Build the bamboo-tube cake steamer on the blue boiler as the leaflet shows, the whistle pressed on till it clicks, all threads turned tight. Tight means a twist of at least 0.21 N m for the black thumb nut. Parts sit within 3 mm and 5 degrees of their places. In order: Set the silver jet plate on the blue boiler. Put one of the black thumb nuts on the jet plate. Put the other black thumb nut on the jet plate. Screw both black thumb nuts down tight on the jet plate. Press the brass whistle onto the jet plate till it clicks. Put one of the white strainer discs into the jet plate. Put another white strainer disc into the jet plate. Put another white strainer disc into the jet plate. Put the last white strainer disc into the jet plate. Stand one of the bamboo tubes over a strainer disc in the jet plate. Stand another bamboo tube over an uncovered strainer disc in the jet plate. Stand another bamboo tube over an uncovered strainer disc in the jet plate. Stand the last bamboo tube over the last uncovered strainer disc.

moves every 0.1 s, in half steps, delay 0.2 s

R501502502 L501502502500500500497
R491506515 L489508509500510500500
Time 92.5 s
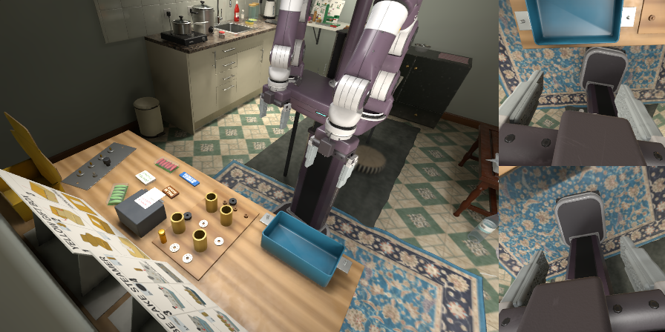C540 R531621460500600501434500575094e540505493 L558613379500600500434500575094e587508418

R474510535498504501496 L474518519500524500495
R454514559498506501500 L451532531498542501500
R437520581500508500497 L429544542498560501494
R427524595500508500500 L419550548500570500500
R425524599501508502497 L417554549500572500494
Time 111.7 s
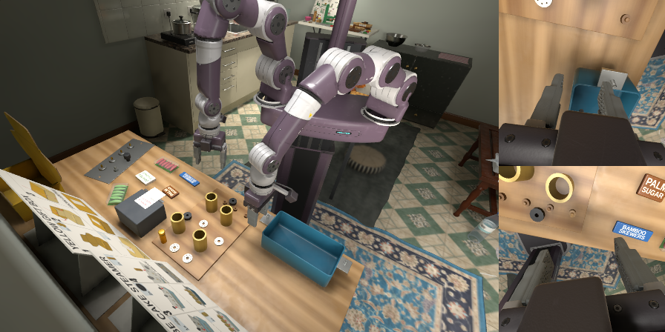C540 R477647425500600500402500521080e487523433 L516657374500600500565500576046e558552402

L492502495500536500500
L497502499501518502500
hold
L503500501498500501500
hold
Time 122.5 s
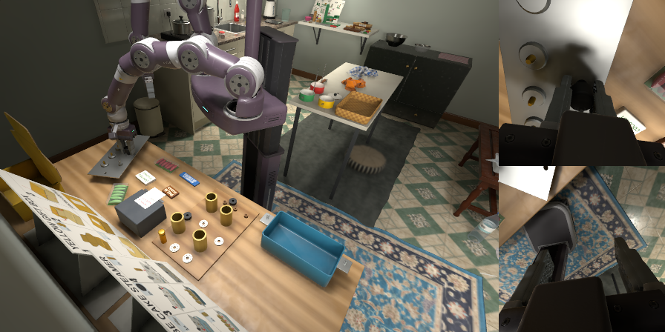C540 R396632529500600500456500590080e421511527 L381675472500600500600500492027e427568460

L509488499501464502500
L511488498501466502500
L511488495500466500500
L512490497500464500500
L512490497501464502500
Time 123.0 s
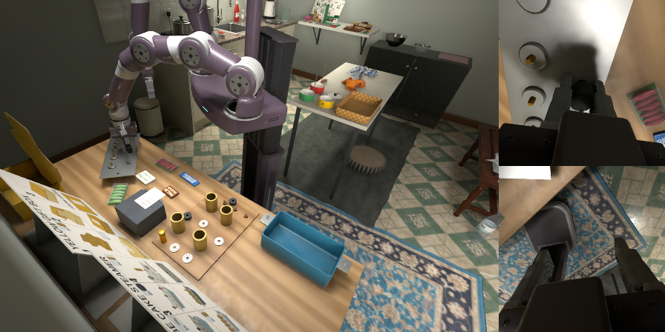C540 R396632529500600500456500590080e421511527 L383672472499600500596501527027e428563459

L512488497501464502500
L512488497500464500500
L512488497500464500500
L515490498500466500500
L515488498498466501500
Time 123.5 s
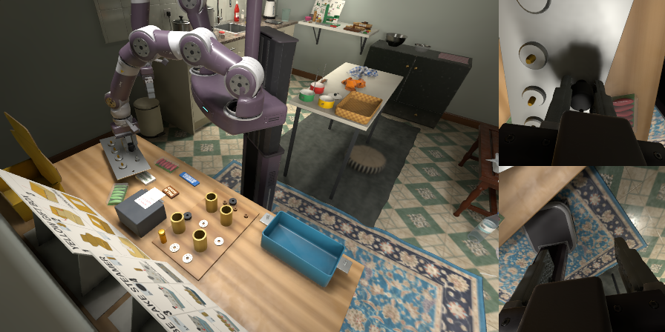C540 R396632529500600500456500590080e421511527 L386669471500600500580500560027e429559459

L514488496498464501500
L514488496501464502500
L517490497500464500500
L514488496498464501500
L517490497498466501500
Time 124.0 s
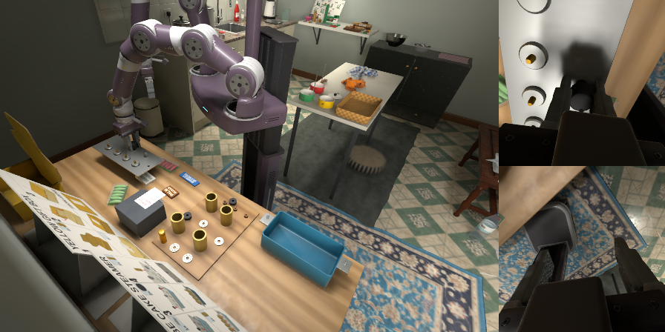C540 R396632529500600500456500590080e421511527 L390666470500600501551500586027e431554459

L517490497500466500500
L517490497500464500500
L516488495500464500500
L517490497500464500500
L514490496498464501500
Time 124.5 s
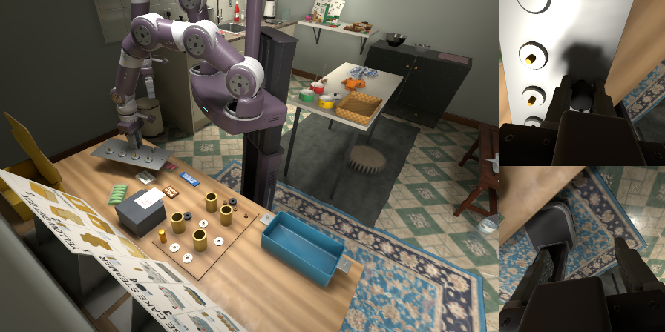C540 R396632529500600500456500590080e421511527 L393664470499600501521500598027e432551458

L516492495498464501500
L514490496500466500500
L515492498500466500500
L514492496500464500500
L514490496499464498500
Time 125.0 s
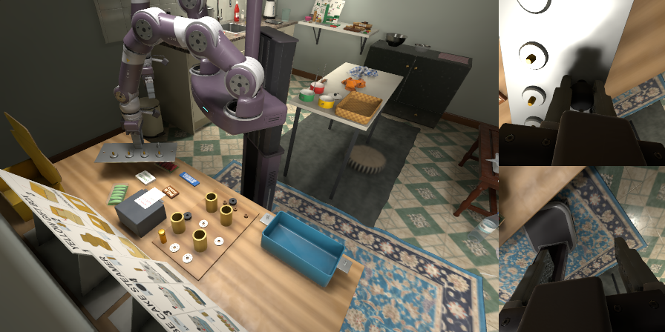C540 R396632529500600500456500590080e421511527 L397662469499600501485499599027e434547458

L516490495499464498500
L515492498498464501500
L515492498498464501500
L514490496499466498500
L514490496499466498500
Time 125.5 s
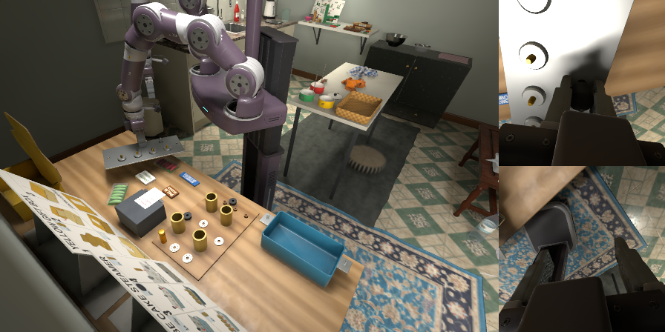C540 R396632529500600500456500590080e421511527 L401660468499600500450499587027e436544458

L516492495500464500500
L514492496500464500500
L517492497499464498500
L517492497499464498500
L514490496500466500500
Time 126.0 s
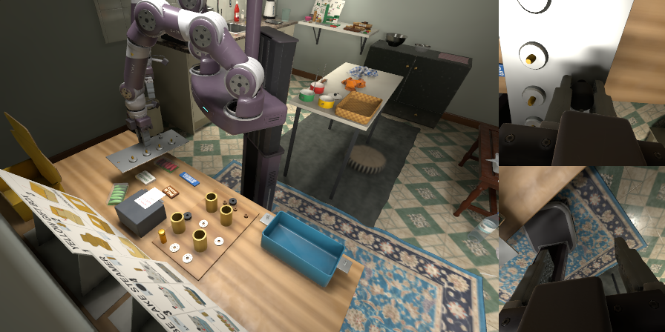C540 R396632529500600500456500590080e421511527 L404658467499600500423499564027e437541457

L514492496500466500500
L514492496499464498500
L515490498499464498500
L517492497499464498500
L516492495500464500500
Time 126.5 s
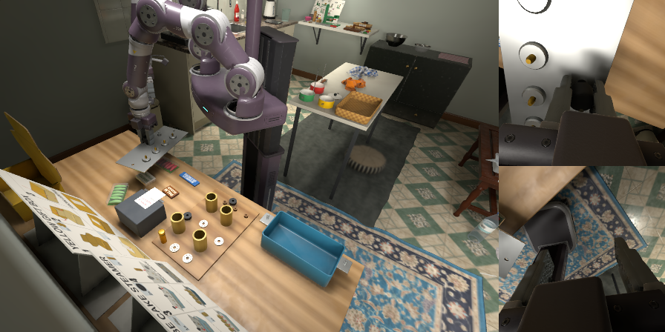C540 R396632529500600500456500590080e421511527 L408656466500600500404500529027e440538457

L514492496500466500500
L514492496499468498500
L511492498499476498500
L509494499500484500500
L506498499502492499500
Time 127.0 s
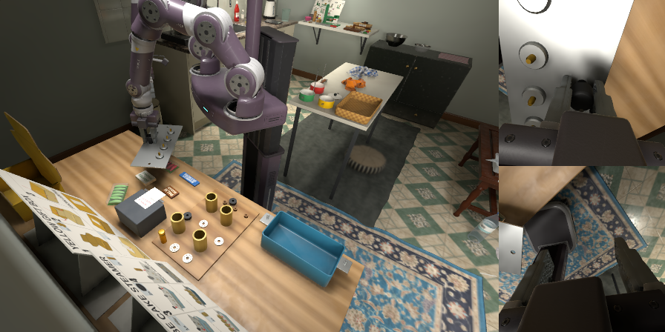C540 R396632529500600500456500590080e421511527 L411654465500600500400500496027e441535457

hold
hold
L502498499499498498500
hold
L504498500
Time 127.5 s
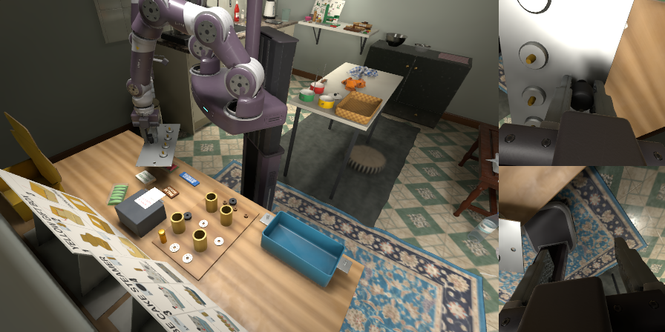C540 R396632529500600500456500590080e421511527 L411654465500600500400500491027e441535456

hold
B498504505
B495510515
B491517526
B488524537
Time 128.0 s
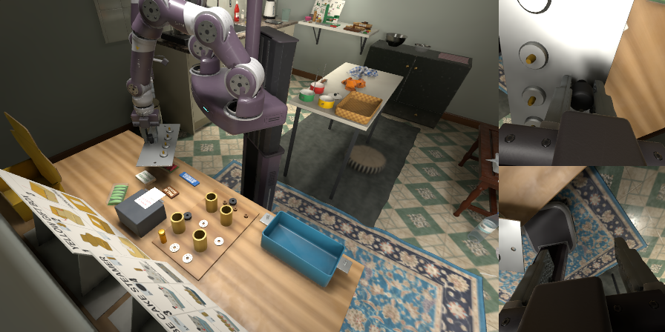C540 R396632528500600500455500589080e421511527 L412654465500600500401500489027e442535456

B484531546
B480536555
B478540562
B476544568
B473547573
